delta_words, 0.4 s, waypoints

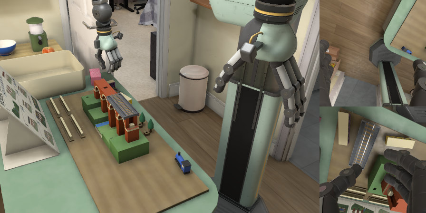R -208 565 1219, 4 100 -2, 82 -4 -57, 35, tips 0 -27 145, 23 26 146, 0 26 146, -23 26 146. L 181 284 492, 0 100 0, -76 0 65, 126, tips 0 76 145, 23 -74 147, 0 -74 147, -23 -74 147. Base. Camera 729, 1 53 85, 100 -2 0

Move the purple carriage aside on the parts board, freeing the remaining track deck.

R left 26 down 83 away 80 cw 14 open 1t500500500i500499500m500500500r500500500 L right 0 tipaway 0 B500500500
